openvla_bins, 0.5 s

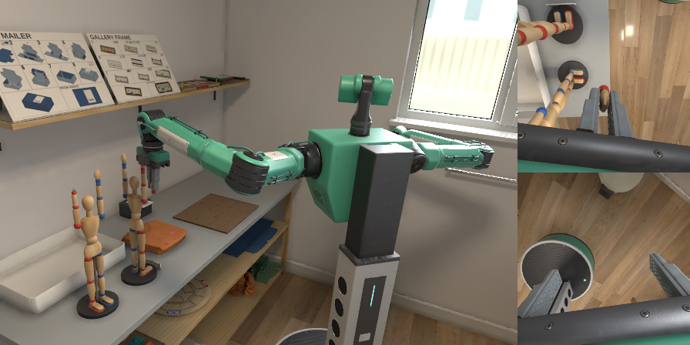R 675 4 1998, -6 94 34, 95 -5 30, 110. L -341 41 1263, -7 94 32, 78 26 -57, 11. Base. Camera 927, 6 -94 -34

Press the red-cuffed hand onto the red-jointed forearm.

128 128 128 128 128 128 255 51 102 73 132 127 124 0 128 128 128
